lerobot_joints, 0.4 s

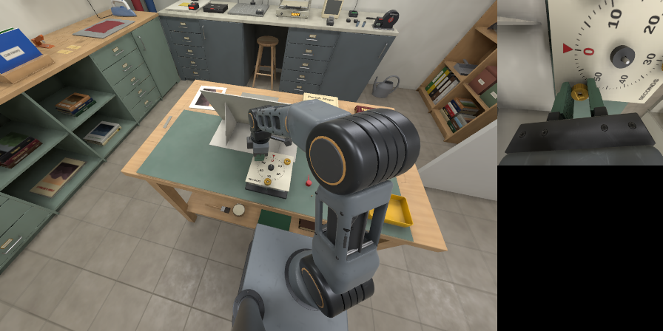R joints -34 21 106 0 53 108, 422 247 98, 0 0 -100, -96 -29 0, 25. Torso joints 474. Camera 9 184 630, 55 14 -83, 25 -97 0
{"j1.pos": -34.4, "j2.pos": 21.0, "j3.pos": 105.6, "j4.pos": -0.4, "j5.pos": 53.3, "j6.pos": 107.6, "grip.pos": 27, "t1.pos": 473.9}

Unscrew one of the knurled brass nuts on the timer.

{"j1.pos": -34.3, "j2.pos": 20.8, "j3.pos": 105.8, "j4.pos": -0.2, "j5.pos": 53.1, "j6.pos": 58.8, "grip.pos": 22, "t1.pos": 474.0}
